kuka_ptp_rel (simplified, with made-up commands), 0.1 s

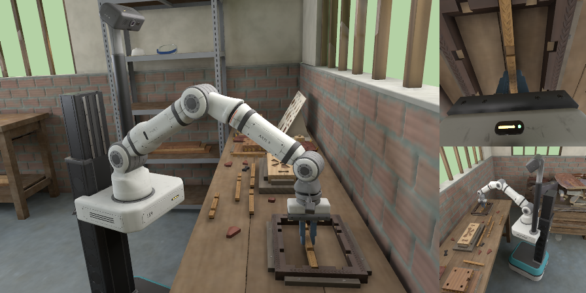R joints 1 53 69 0 57 67, 737 -13 28, 1 0 -100, -93 -37 -1, 15. Torso joints 438. Base. Camera 934 -837 554, -48 83 -28, 87 48 -5

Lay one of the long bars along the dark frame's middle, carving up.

PTP_REL {A1 -0.14, A2 0.20, A3 0.04, A4 0.00, A5 -0.24, A6 0.14}
GRIP(0.0)
